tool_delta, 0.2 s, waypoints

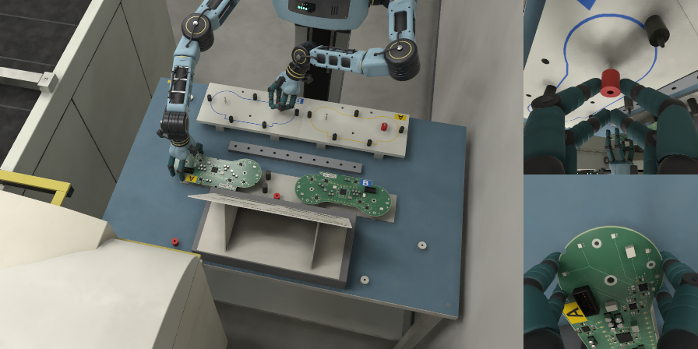R -285 1489 919, 0 100 0, 50 0 87, 95, tips 19 -56 132, 19 55 132, -19 56 132, -19 -56 132. L 12 1443 1114, -41 89 -21, 45 0 -89, 14, tips 18 14 130, 19 -15 130, -19 -6 127, -19 5 127. Base. Camera 1526, -2 86 50, 100 3 0

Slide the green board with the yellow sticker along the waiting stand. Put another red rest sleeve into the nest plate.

R500500500500500500485t499525501i502460499m502459499r502541499 L509500518500500500487t500486495i501525488m500514492r500486492 B500500500
